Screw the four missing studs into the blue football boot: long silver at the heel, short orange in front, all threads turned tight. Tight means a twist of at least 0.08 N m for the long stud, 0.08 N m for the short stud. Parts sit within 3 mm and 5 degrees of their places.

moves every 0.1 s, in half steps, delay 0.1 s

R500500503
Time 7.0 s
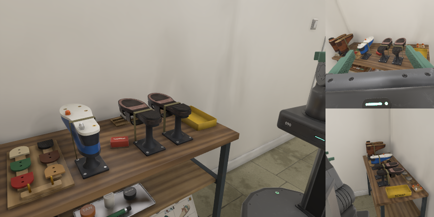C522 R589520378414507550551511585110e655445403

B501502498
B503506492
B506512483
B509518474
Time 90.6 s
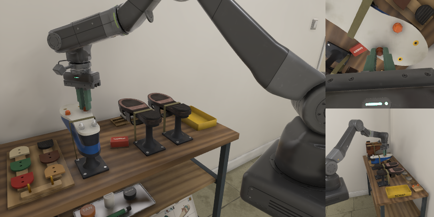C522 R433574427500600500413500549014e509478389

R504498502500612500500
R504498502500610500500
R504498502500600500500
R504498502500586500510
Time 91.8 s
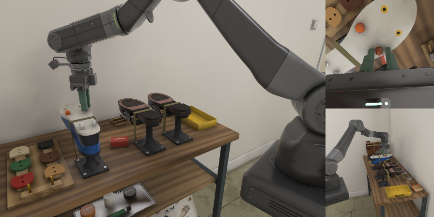C522 R433574428500600500485500599024e509478389

R503498500500408500500
R503498500500396500500
R503498500500392500500
R503498500500390500500
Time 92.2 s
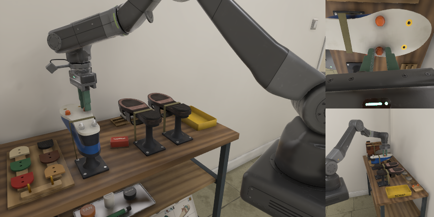C522 R433575428500600500422500562024e509478389

R503498500500390500500
R503498500500390500500
R503498500500390500500
R503498500499390499500
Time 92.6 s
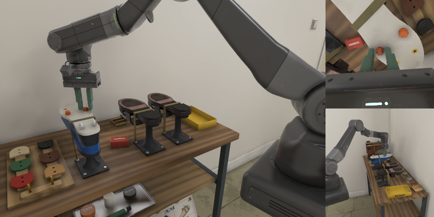C522 R433575428500600500401500483024e509478389

R503498500499390499500
R503498500500390500500
R503498500500390500500
R503498500500390500500
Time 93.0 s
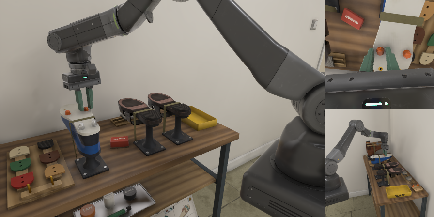C522 R434575428500600500447500416024e509479389

R503498500499392501500
R503498500499392501500
R503498500500390500500
R503498500500390500500
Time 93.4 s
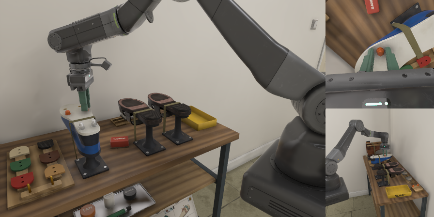C522 R434575428500600500526500404024e509479389

R503498500500390500500
R503498500501390501500
R501498499501390501500
R503496500500390500500
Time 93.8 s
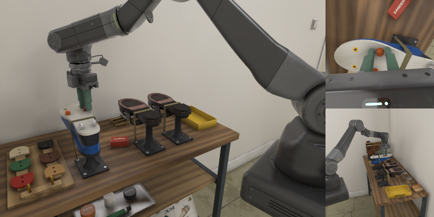C522 R433575428500600500589500455024e509478389

R503498500500390500500
R503498500500392500500
R503498500500402500500
R503498500500416500500
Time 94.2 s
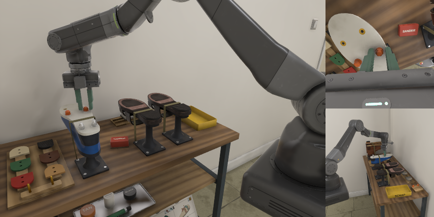C522 R434575428500600500595500532024e509479389

R503498500500450500500
hold
R503498500499498501500
R503498500499500501484
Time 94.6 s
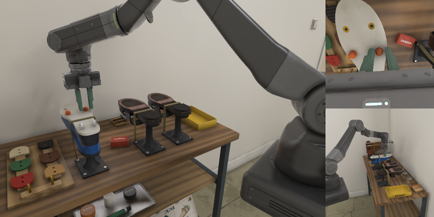C522 R434575428500600500585500553024e509479389

hold
hold
hold
hold
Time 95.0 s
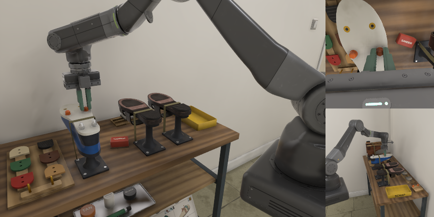C522 R433575428500600500585500553014e509478389

hold
hold
R504498502501500499504
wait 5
R504498502500524500500
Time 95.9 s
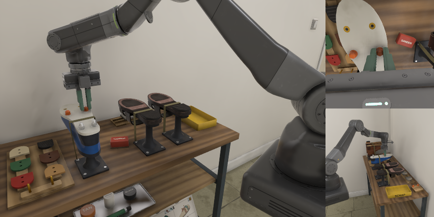C522 R433575428500600500585500553014e509479389

R504498502500552500500
R504498502500580500500
R504498502500600500500
R504498502500608500500
